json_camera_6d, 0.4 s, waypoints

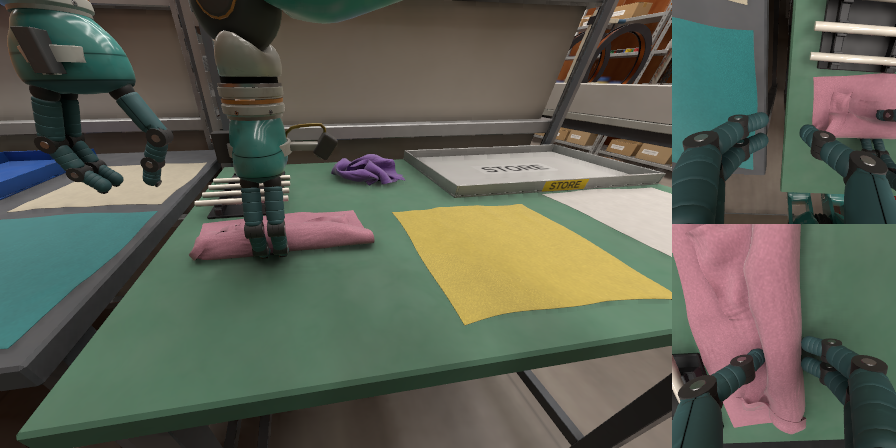R -82 15 322, 0 85 52, 14 52 -84, 35, tips 0 -27 146, 12 25 147, -12 25 147. L -249 -59 287, 1 86 50, 99 -9 13, 30, tips 0 24 146, 12 -23 147, -12 -23 146. Base. Head -9 31. Camera 200, 0 -85 -52
{"right": {"position": [-0.082, 0.015, 0.322], "rotation": [0.991, -0.068, 0.118, 0.136, 0.520, -0.843], "gripper": 0.035, "thumb": [0.000, -0.027, 0.146], "index": [0.012, 0.025, 0.147], "middle": [-0.012, 0.025, 0.147]}, "left": {"position": [-0.249, -0.059, 0.287], "rotation": [-0.155, -0.497, 0.854, 0.988, -0.088, 0.128], "gripper": 0.030, "thumb": [0.000, 0.024, 0.146], "index": [0.012, -0.023, 0.147], "middle": [-0.012, -0.023, 0.146]}, "base": [0.000, 0.000, 0.000], "head": [-0.149, 0.549]}

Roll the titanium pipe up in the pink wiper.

{"right": {"position": [-0.082, 0.014, 0.321], "rotation": [0.991, -0.068, 0.118, 0.136, 0.520, -0.843], "gripper": 0.010, "thumb": [0.000, -0.017, 0.146], "index": [0.012, 0.017, 0.147], "middle": [-0.012, 0.017, 0.147]}, "left": {"position": [-0.249, -0.059, 0.287], "rotation": [-0.156, -0.494, 0.855, 0.988, -0.088, 0.129], "gripper": 0.031, "thumb": [0.000, 0.024, 0.145], "index": [0.012, -0.023, 0.147], "middle": [-0.012, -0.023, 0.146]}, "base": [0.000, 0.000, 0.000], "head": [-0.148, 0.540]}
